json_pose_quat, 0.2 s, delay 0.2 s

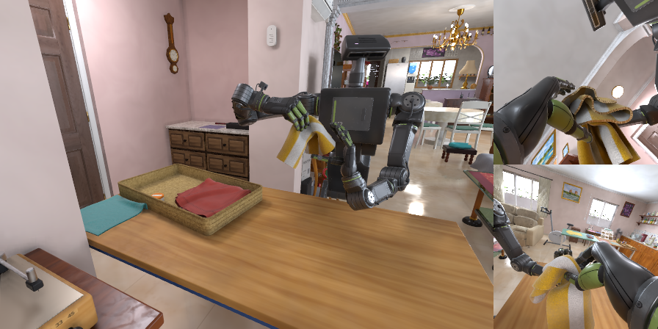R 476 -117 1171, -35 54 -77, 25 84 48, 8, tips 26 35 124, 19 61 127, 4 56 126, -13 49 122, -28 50 109. L 450 -49 1113, 8 -90 44, 35 -39 -85, 96, tips 15 12 123, 21 -106 124, 4 -106 125, -12 -107 122, -27 -101 104. Base. Camera 1286 94 1295, -84 -44 -31, -46 89 -1
{"right": {"position": [0.476, -0.117, 1.171], "rotation": [0.206, -0.071, -0.937, -0.272], "gripper": 0.008, "thumb": [0.026, 0.035, 0.124], "index": [0.019, 0.061, 0.127], "middle": [0.004, 0.056, 0.126], "ring": [-0.013, 0.049, 0.122], "little": [-0.028, 0.050, 0.109]}, "left": {"position": [0.450, -0.049, 1.113], "rotation": [0.172, 0.060, 0.527, -0.831], "gripper": 0.096, "thumb": [0.015, 0.012, 0.123], "index": [0.021, -0.106, 0.124], "middle": [0.004, -0.106, 0.125], "ring": [-0.012, -0.107, 0.122], "little": [-0.027, -0.101, 0.104]}, "base": [0.000, 0.000, 0.000]}

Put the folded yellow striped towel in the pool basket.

{"right": {"rotation": [0.205, -0.071, -0.937, -0.273], "gripper": 0.000, "thumb": [0.018, 0.057, 0.116], "index": [0.020, 0.042, 0.121], "middle": [0.005, 0.049, 0.123], "ring": [-0.013, 0.049, 0.121], "little": [-0.028, 0.051, 0.109]}, "left": {"position": [0.449, -0.048, 1.113], "little": [-0.028, -0.104, 0.102]}}
